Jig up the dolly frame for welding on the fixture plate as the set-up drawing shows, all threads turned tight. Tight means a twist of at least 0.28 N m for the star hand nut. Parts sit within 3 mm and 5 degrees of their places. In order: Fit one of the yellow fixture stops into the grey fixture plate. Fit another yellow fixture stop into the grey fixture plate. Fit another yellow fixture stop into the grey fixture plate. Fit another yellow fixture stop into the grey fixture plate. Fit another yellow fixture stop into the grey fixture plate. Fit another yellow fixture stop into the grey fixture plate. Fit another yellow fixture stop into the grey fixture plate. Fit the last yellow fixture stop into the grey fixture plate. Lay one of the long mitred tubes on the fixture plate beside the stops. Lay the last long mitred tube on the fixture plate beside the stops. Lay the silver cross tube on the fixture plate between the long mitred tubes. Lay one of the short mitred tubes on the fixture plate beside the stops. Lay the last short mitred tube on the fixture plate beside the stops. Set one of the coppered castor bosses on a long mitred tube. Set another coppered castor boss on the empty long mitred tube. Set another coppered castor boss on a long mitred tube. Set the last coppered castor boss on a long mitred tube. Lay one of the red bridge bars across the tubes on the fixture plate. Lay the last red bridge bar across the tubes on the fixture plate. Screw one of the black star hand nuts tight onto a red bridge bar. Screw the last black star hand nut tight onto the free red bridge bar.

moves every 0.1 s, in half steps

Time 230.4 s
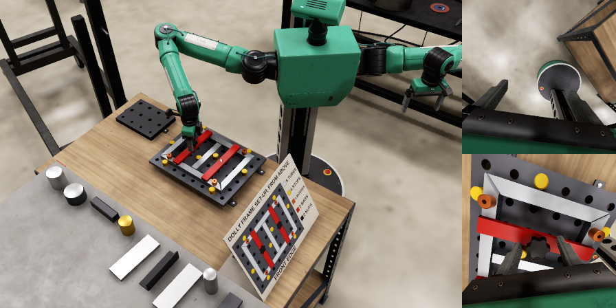C548 R447830564500600501508499600063e423755651 L665772546500600500400500495110e735750598

R501498502500396500500e498506496
R501498502500398500500
R499498503500398500500
R499498503500400500500e500502496
R501498502500414500500
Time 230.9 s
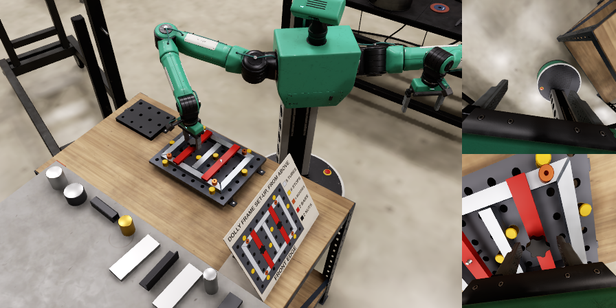C548 R447830564500600501423499564063e423755651 L665772546500600500400500495110e735749598

R501498502500438500460
R501498502500482500460
R501500502500524500460
R499500503500562500463e499504503
R499500503500588500500
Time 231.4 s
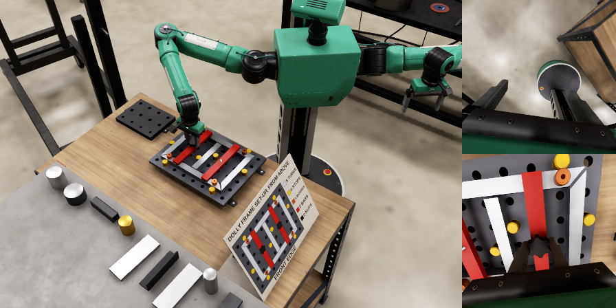C548 R448830564500600501421499561036e423756651 L665772546500600500400500495110e735749598

R499500503500600500500
R499500503500602500500e500498500
R499500503500604500500
R499500503501604502500e497502499
R497498504501604502500
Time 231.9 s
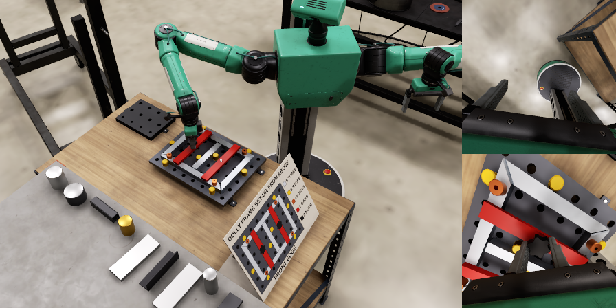C548 R448830564500600501503499600036e423755651 L665772546500600500400500495110e735749598

R498498505501604502500
R498498505501604502500e500502500
R498498505501604502500
R498498505501604502500
R499498507501602502500e500500496
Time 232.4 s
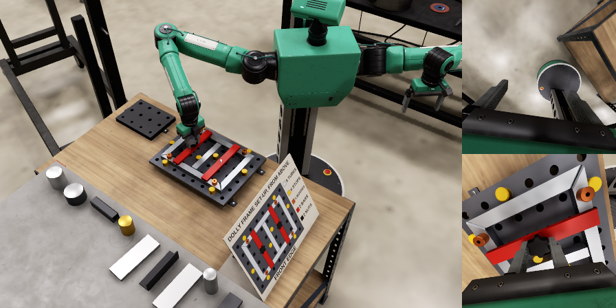C548 R448830564500600500583500555036e423755651 L665772546500600500400500495110e735750598

R499498507501602502500
R499498507503602501500
R499498507503604501500e498502496
R502498508503602501500
R502498508503602501500
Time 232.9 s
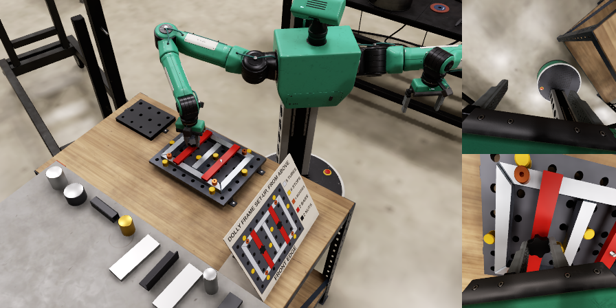C548 R447830564500600500593500464036e423755651 L665772546500600500400500495110e735749598

R502498508503602501500e498498496
R502498508502602499500e500500500
R504498507502600499500e499502498
R504498507502588499500e499500498
R504498507502572499500e499498498
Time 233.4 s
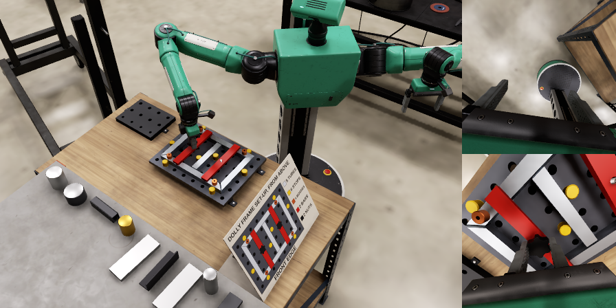C548 R447830564499600500530500405036e423755651 L664772546500600500400500495110e735749598

R503498505502558499500e498500496
R503498505502544499500
R503498505502526499500
hold
hold
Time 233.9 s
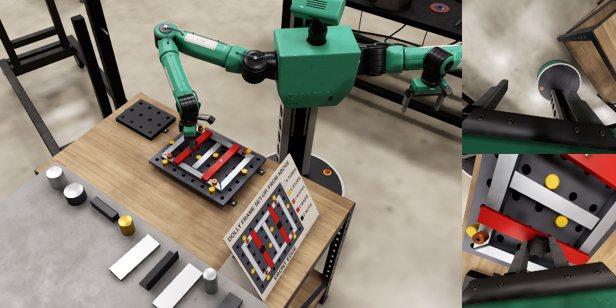C548 R447830564499600500500500400036e423754651 L664772546500600500400500495110e735749598

R504498504502504499516
hold
hold
hold
R499494503
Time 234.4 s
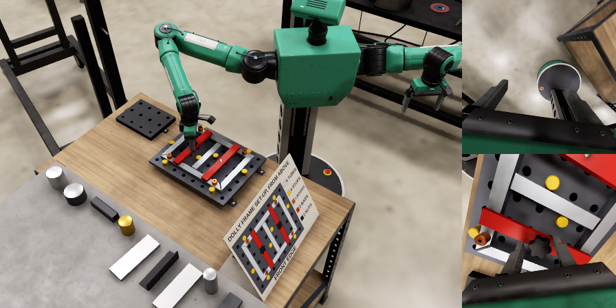C548 R448830564500600501498501400052e423754651 L665772546500600500400500495110e735749598

R501476502
R506454499500496500500
R528442488500476500500
R553442476500458500500
R569456468500446500500
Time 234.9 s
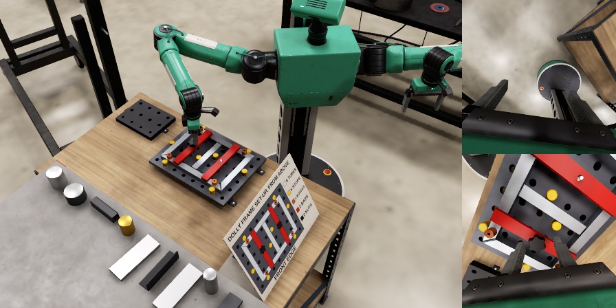C548 R453819561500600501514501401052e421756648 L665772546500600500400500495110e735749598

R575470467500440500508e474534421
R578480468500438500500e474540412
R577486470500438500500
R579490469499438498500
R578494472499438498500
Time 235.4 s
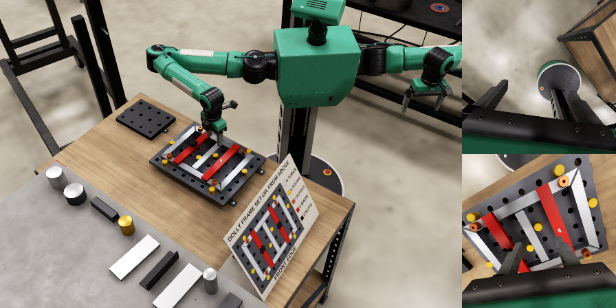C548 R474814552500600501566501425060e416765623 L665772546500600500400500495110e735749598

R579496474500440500500
R579496474500440500500
R580498476499438498500
R580498477499438498500
R580498480500440500500
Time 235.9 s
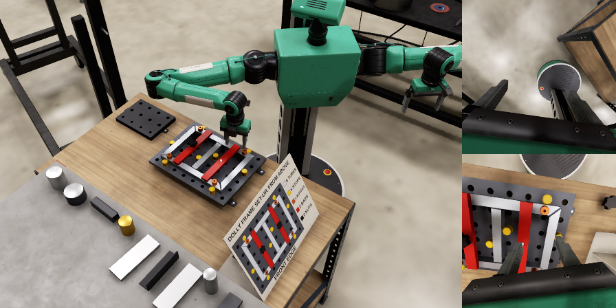C548 R496813544500600501596500474060e418775592 L665772546500600500400500495110e735749598

R580498480498440501500
R582500481500438500500e548524386
R580500482500438500500
R581498484499438498500
R582498485499440498500e561500409
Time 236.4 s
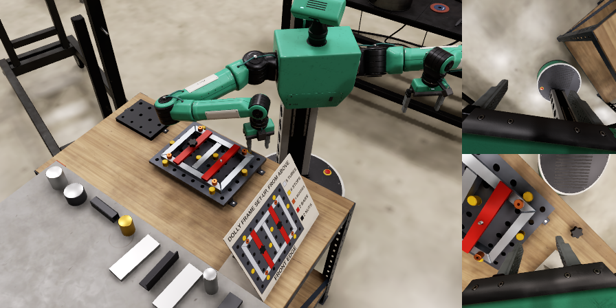C548 R518813539500600500595500530060e432782563 L665772546500600500400500495110e735750598

R583502487500440500500e561488413
R581508488500440500500e563480421
R580526491500440500500e565496429
R576542491499444498500
R560564494499456498500
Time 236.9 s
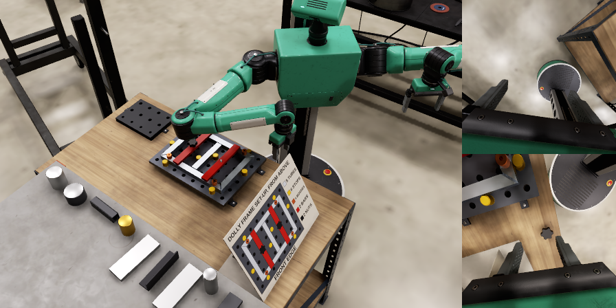C548 R540819535499600500564500577060e450781542 L665772546500600500400500495110e735749598

R539576498499470498500
R520568499499484498500
R507550501
R501526502499498498500
hold
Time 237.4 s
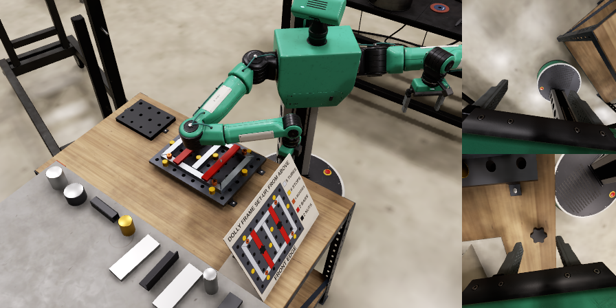C548 R546835534500600500552500586060e454790540 L665772546500600500400500495110e735749598

hold
hold
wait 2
R496498502
hold
R496500502
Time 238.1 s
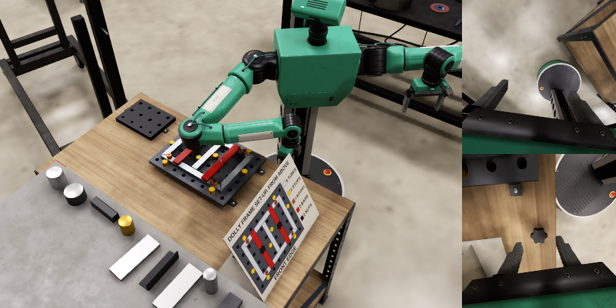C548 R546835534500600500552500586060e454790540 L665772546500600500400500495110e735749598

hold
hold
R500504500500488500500
R502512499500476500500
R505520497500464500500
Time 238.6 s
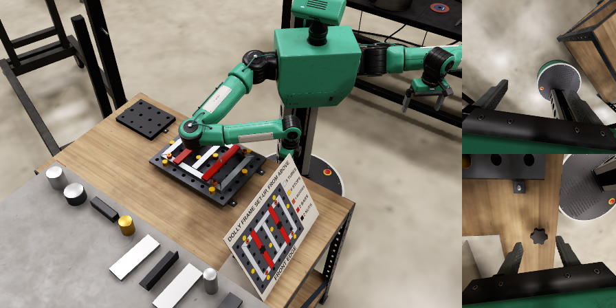C548 R546837534500600500541500591060e454790540 L665772546500600500400500495110e735749598

R507526496500460500500
R505538497500466500500
R502548499500476500500
R500546500498488501500
R498538501e499512503
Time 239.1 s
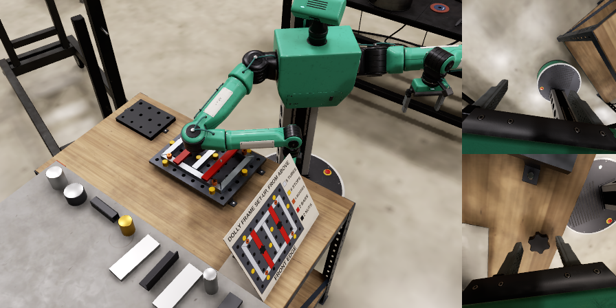C548 R547848533499600500519500598060e455795540 L665772546500600500400500495110e735749598

R498518501
R498504501
hold
hold
R499498503500500500460
R499498503500500500460
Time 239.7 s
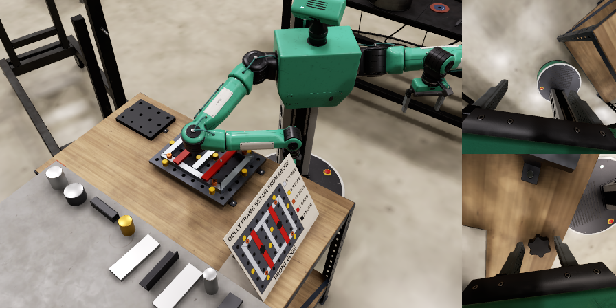C548 R547850533499600500519500598043e455796541 L665772546500600500400500495110e735750598

R499498503500500500460
R498500501500500500464
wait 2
R499486503
R496464502500498500500
R488438504500488500500
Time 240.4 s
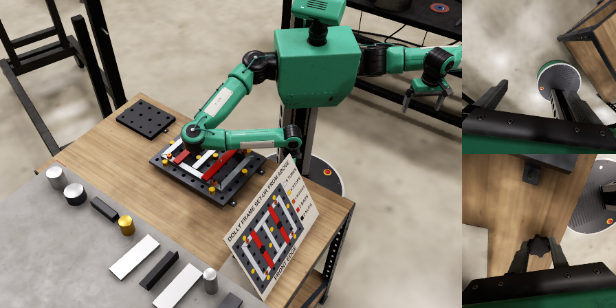C548 R547846533499600500519500598036e455794540 L665773546500600500400500495110e735750598

R471418505500474500500
R454418507500458500500
R440436510500446500500
R431454510500440500500
R430468508501438502500
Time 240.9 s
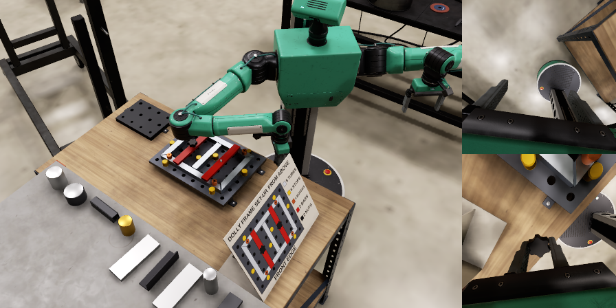C548 R535828535500600499478501598036e443783548 L665773546500600500400500495110e735750598

R431478510501436502500
R433486509501436502500
R431490510501436502500
R433494509500436500500e454482573
R433496509500436500500
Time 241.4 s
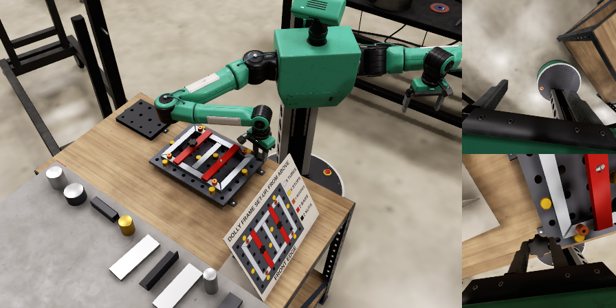C548 R516824537500600500427500568036e429778567 L665772546500600500400500495110e735750598

R433498509501436502500
R436500510501438502500
R437498509500440500500
R440498510500444500500
R442500509500446500500
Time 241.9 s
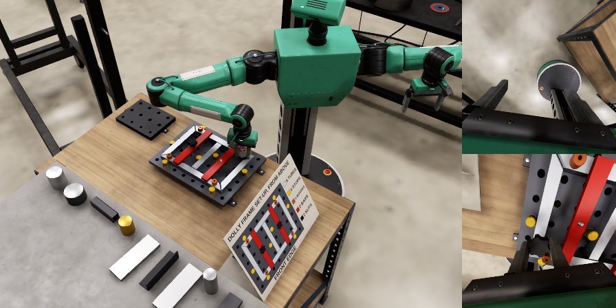C548 R499824539500600500402500519036e420775587 L665772546500600500400500495110e735749598

R441500507499444503500
R443500506499444503500
R443500506500444500500
R444500508500446500500
R451504509500452500500
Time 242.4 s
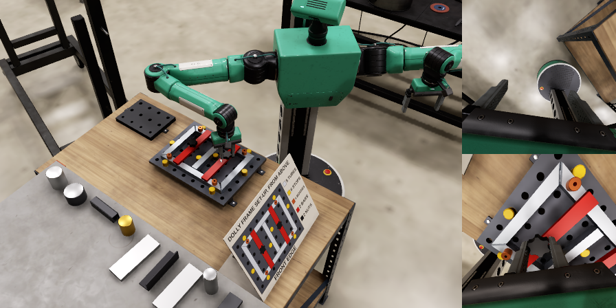C548 R483825541500600500405500468036e416771605 L665772546500600500400500495110e735749598

R462508506500464500500
R478508505501478502500
R490502503499490503500
hold
hold
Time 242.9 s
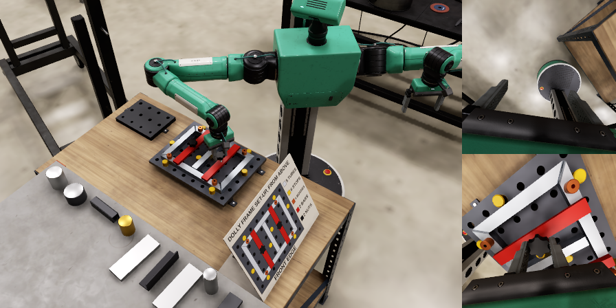C548 R477826541499600500413499451036e415770611 L665772546500600500400500495110e735749598

hold
hold
hold
R503500501
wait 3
R503504501502500499500
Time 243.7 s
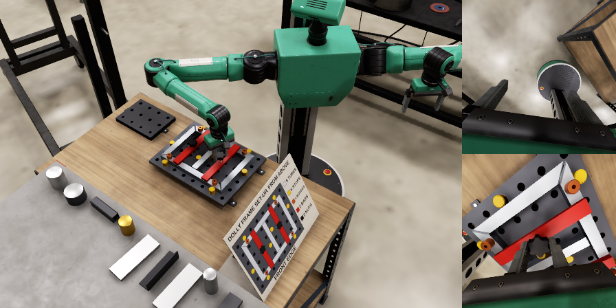C548 R477827541499600500413499451036e415770610 L665772546500600500400500495110e735749598

R504510500
R504512500
R501512502
hold
hold
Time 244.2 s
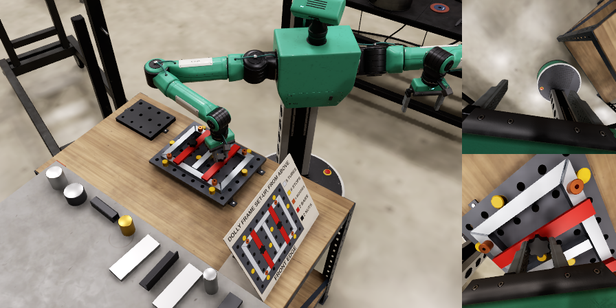C548 R478829541499600501413500451036e415770609 L665772546500600500400500495110e735749598

hold
R503504501499516498500
R503504501499536498500
R503504501500568500500
R503504501500596500500
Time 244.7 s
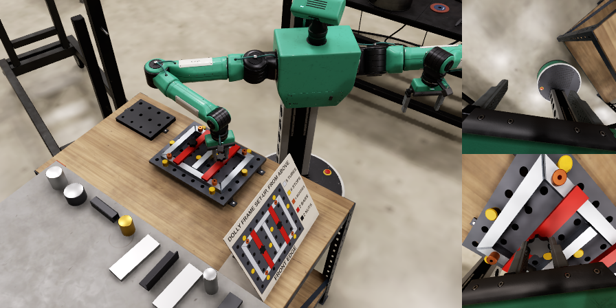C548 R478829541499600501401500486036e415770609 L665772546500600500400500495110e735749598

R503504501498608501500
R503504501498612501500
R503504501498614501500
R501504502498612501500
R501504502498612501500
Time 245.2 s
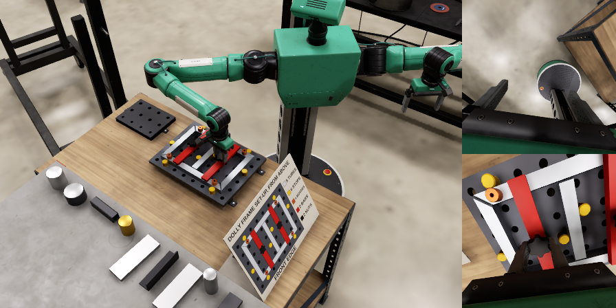C548 R478829541500600501437499578036e415770609 L665772546500600500400500495110e735749598

R501504502498612501500
R501504502500612500500
R501504502501614502500
R501504502501614502500
R501504502501614502500
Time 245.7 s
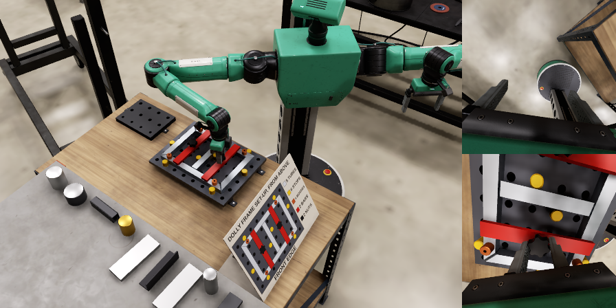C548 R478829541500600501535499594036e415770609 L665772546500600500400500495110e735749598

R501504502501612502500
R501504502501614502500
R502504504501612502500
R502504504501614502500
R502504504501612502500
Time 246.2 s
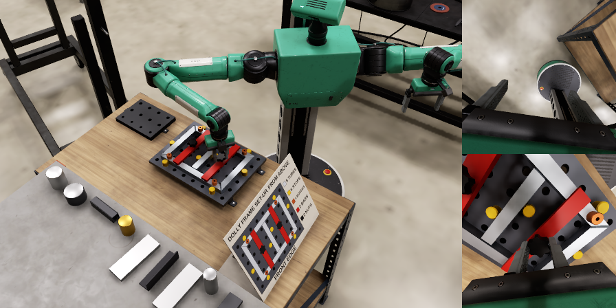C548 R478829541500600500598500518036e415770610 L665772546500600500400500495110e735749598

R502504504501612502500
R502504504503614501500
R502504504502614499500
R502504504500612500500
R502504504502612499500
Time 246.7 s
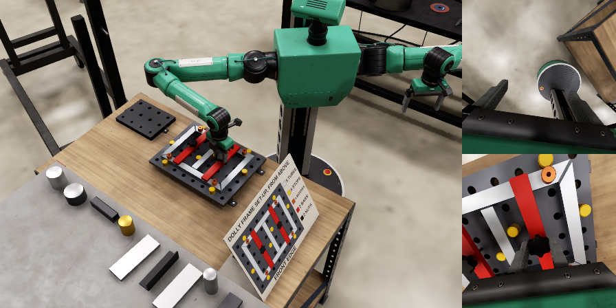C548 R478829541500600500565500424036e415770610 L665772546500600500400500495110e735749598

R504504503502612499500
R504504503500612500500
R504502503500612500500
R504502503502608499500
R504502503500592500500
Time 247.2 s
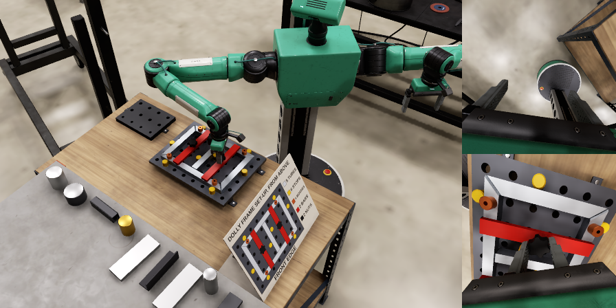C548 R478829541499600500470500405036e415770609 L665772546500600500400500495110e735749598

R504502503500566500500
R504502503500536500500
R503502501500512500500
hold
hold
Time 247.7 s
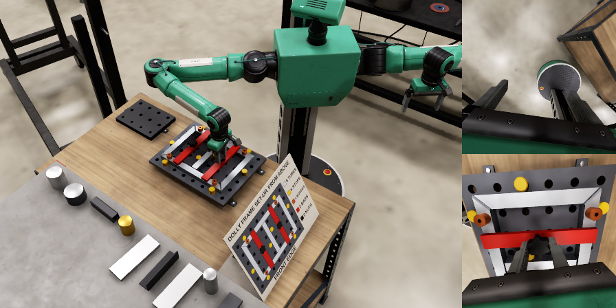C548 R478829541499600501450500414036e415770609 L665772546500600500400500495110e735749598

R503504501500486500528
R503504501500464500500
R503504501502432499500
R504504503502404499500
R504504503500392500500
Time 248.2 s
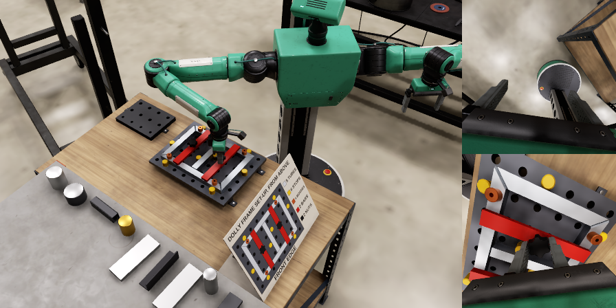C548 R478829541499600501503501400041e415770609 L665772546500600500400500495110e735749598

R504504503502390499500
R501500502502388499500
R499498503499392498500
R499498503499392498500
R501498502500390500500
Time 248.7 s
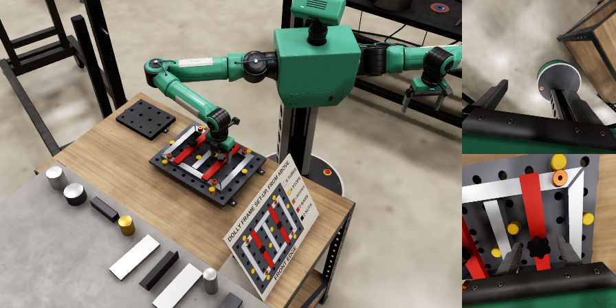C548 R478830541500600501588501452064e415770609 L665772546500600500400500495110e735749598

R501500502500390500500
R501500502500392500500
R499498503500390500500
R499498503500390500500
R501498502499390498500
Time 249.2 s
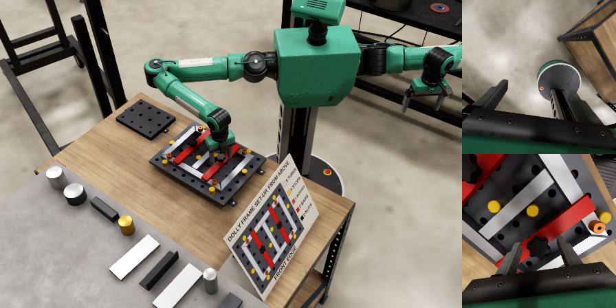C548 R478830541499600501587500549064e416770609 L665772546500600500400500495110e735749598

R501498502499390498500
R501498502500390500500
R501498502500392500500
R501500502500390500500
R499500503500390500500
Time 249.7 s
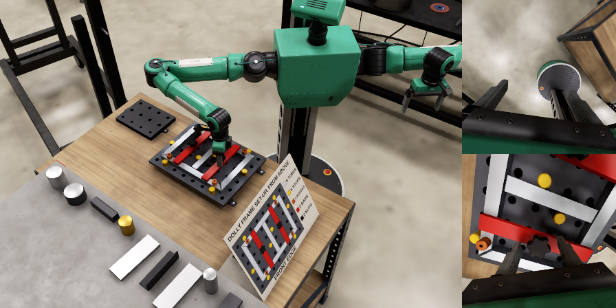C548 R478830541499600501502499600064e416770609 L665772546500600500400500495110e735749598

R499498503500390500500
R501498502500392500500
R501498502500392500500
R501498502502390499500
R501500502502388499500
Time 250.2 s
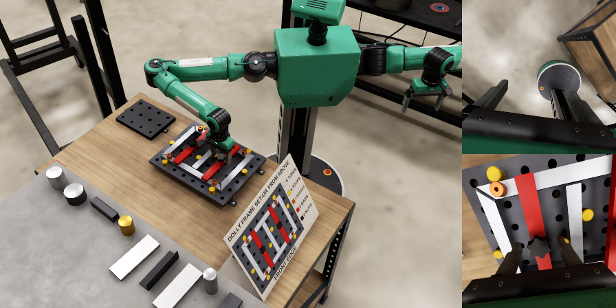C548 R478830541500600501416499554064e416769609 L665772546500600500400500495110e735749598

R501500502500394500500
R499498503500414500500
R499498503500438500460
R500498500500482500460
R500498500500522500460
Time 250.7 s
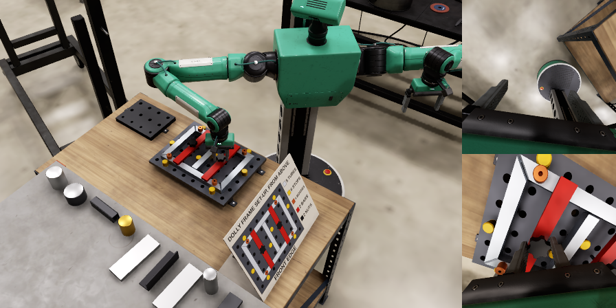C548 R478830541499600501400499505039e416770609 L665772546500600500400500495110e735749598

R503498501500564500461
R501498502498596501500
R501498502498610501500
R501498502500612500500
R501498502500612500500
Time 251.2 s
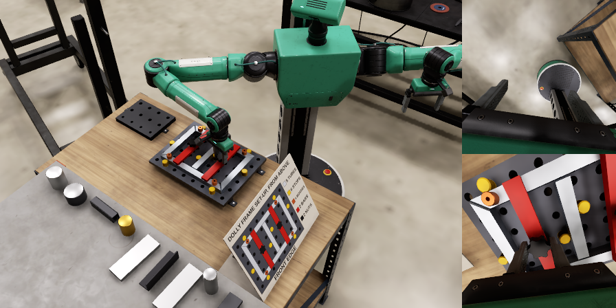C548 R478830541500600501443499582038e415769609 L665772546500600500400500495110e735749598

R501498502498612501500
R501498502498612501500
R501498502500612500500
R501498502500612500500
R501498502501612502500
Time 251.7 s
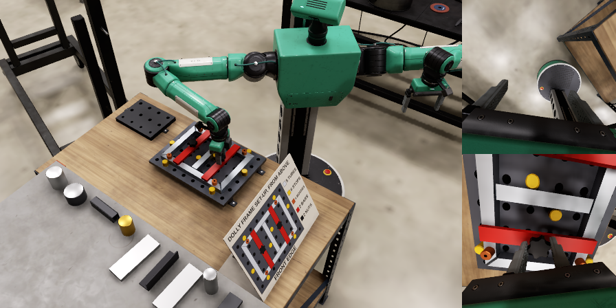C548 R478830541500600501542499591038e415769609 L665772546500600500400500495110e735749598

R501498502501610502500
R501498502501610502500
R501498502501612502500
R501498502501614502500
R501498502501610502500
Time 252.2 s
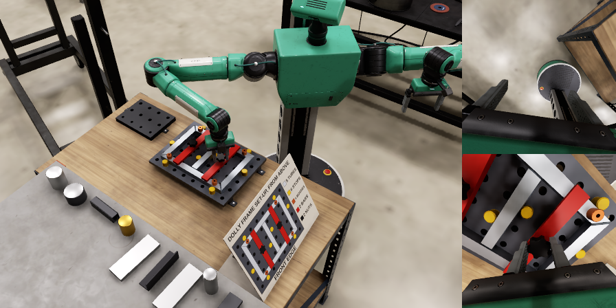C548 R478830541500600501599500510038e415769609 L665772546500600500400500495110e735749598

R502498504501610502500
R502498504501612502500
R502498504501612502500
R502498504501610502500
R502496504501612502500
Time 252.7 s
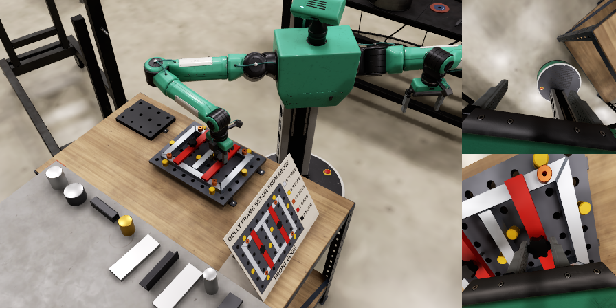C548 R478830541500600500560500420038e415769609 L664772546500600500400500495110e735749598

R502496504501612502500
R504496503500610500500
R504496503502610499500
R504496503502606499500
R504496503500588500500
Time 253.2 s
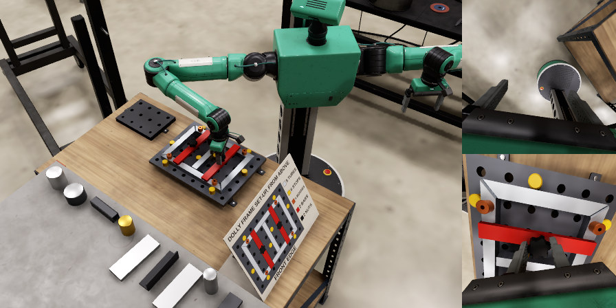C548 R478830541499600500465500406038e415769609 L664772546500600500400500495110e735749598

R503496501500564500500
R503496501502536499500
hold
hold
R504498503502484499525
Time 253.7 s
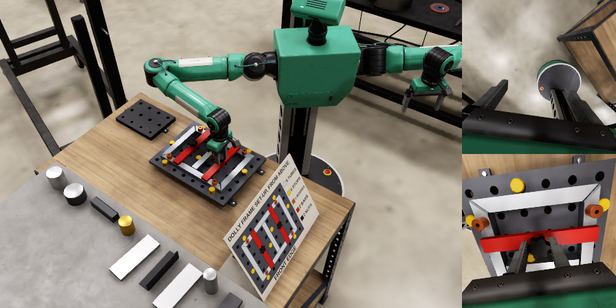C548 R478830541499600500445500416039e416769609 L664772546500600500400500495110e735749598

R504498503502464499500
R501498502500434500500
R499498503500408500500
R499500503500396500500
R501500502500392500500
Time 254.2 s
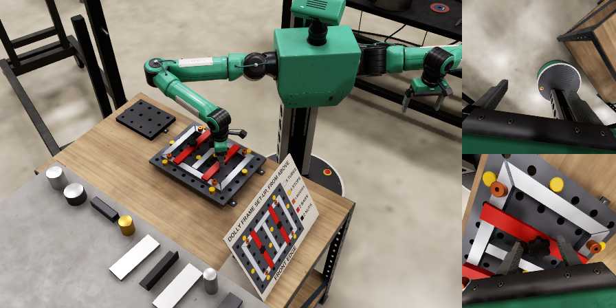C548 R478830541499600501517501401063e416769609 L665772546500600500400500495110e735749598

R501498502500392500500
R501498502500392500500
R499498503500392500500
R499498503500394500500
R501498502500394500500
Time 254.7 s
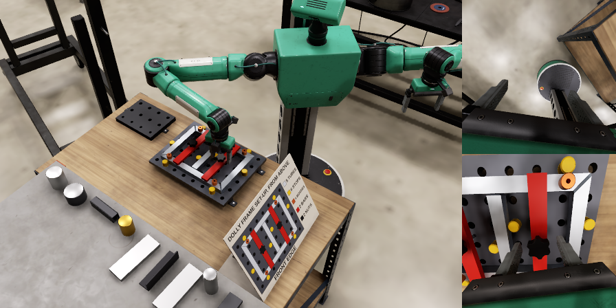C548 R478830541499600501592501461063e416769609 L665772546500600500400500495110e735749598

R501498502500392500500
R501500502500392500500
R499500503500392500500
R499498503502392499500
R501498502502394499500
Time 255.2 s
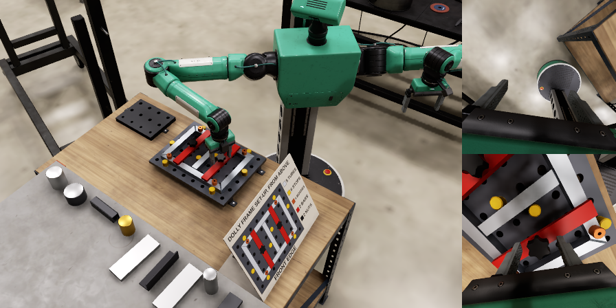C548 R478830541499600501582500557063e416769609 L665772546500600500400500495110e735749598

R501498502499392498500
R500498500499394498500
R499498503500394500500
R501498502500394500500
R501498502500392500500
